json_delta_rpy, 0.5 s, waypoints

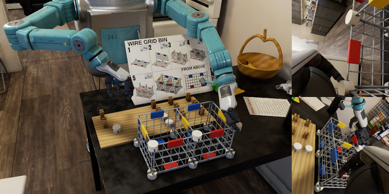R 577 -123 199, -1 0 -100, 59 81 0, 33, tips 15 13 124, 15 80 125, 6 43 74. L 801 214 145, 36 36 -86, -79 60 -8, 15, tips 14 -25 124, 15 -66 125, 7 -45 63. Camera 1319 -299 681, -79 29 -54, 34 94 0

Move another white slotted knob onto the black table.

{"right": {"position": {"x": 1.2, "y": 0.2, "z": -0.8}, "rotation": {"roll": 0.0, "pitch": 0.1, "yaw": 0.0}, "thumb": {"thumb_x": -0.2, "thumb_y": -0.1, "thumb_z": 0.0}, "index": {"index_x": 0.0, "index_y": 0.2, "index_z": 0.0}, "middle": {"middle_x": 0.0, "middle_y": 0.1, "middle_z": -0.2}}, "left": {"position": {"x": -0.1, "y": 0.0, "z": -20.1}, "rotation": {"roll": 0.0, "pitch": 0.4, "yaw": 0.0}, "grip": 0.00, "thumb": {"thumb_x": 3.7, "thumb_y": -15.6, "thumb_z": -3.7}, "index": {"index_x": 2.8, "index_y": 15.2, "index_z": -4.0}, "middle": {"middle_x": 0.0, "middle_y": -0.1, "middle_z": 0.0}}}
